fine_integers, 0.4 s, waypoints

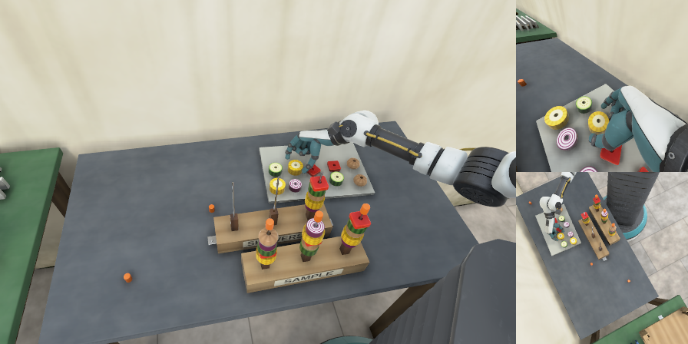R 529 -396 46, 18 49 -86, 94 -35 0, 37, tips 15 11 124, 15 83 126, 6 43 74, -10 40 66, -22 39 60. Base. Camera 327 265 791, 29 -58 -76, -87 -48 4
52937,-39631,4604,-22669,-15751,-6302,3729,1478,1073,12449,1495,8260,12561,609,4344,7413,-970,4042,6594,-2152,3922,5980,0,0,0

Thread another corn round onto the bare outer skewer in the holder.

52942,-39646,2954,-22672,-15746,-6303,2876,1480,1686,12451,1496,7576,12563,622,4347,7409,-1049,3992,6556,-2136,3923,5991,-2,1,0
